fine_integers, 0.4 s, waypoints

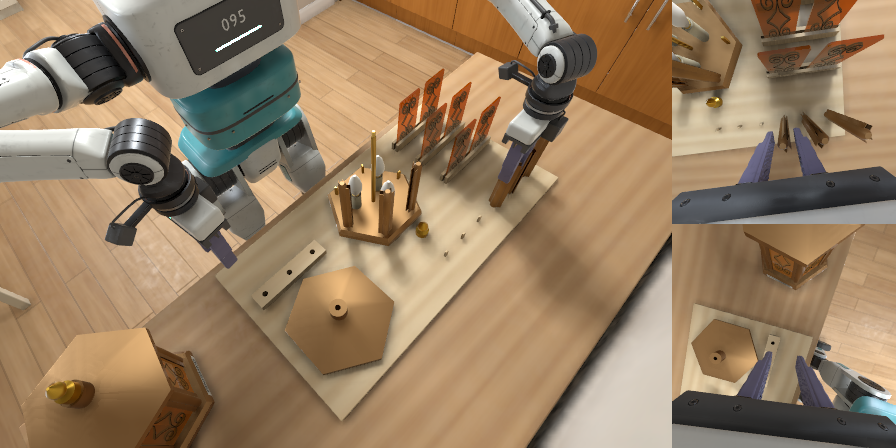R 372 -260 213, 0 0 -100, -98 -18 0, 44. L 597 304 141, 0 0 -100, -7 100 0, 36. Base. Camera 763 -265 781, -43 29 -85, 66 75 -8
37235,-26024,21342,24146,-20077,5,4370,59736,30445,14113,-1034,31393,-42,3582,0,0,0

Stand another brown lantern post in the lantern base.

37226,-26020,21338,24144,-20073,31,4370,59735,30455,14714,-1037,31400,-43,968,-15,6,1
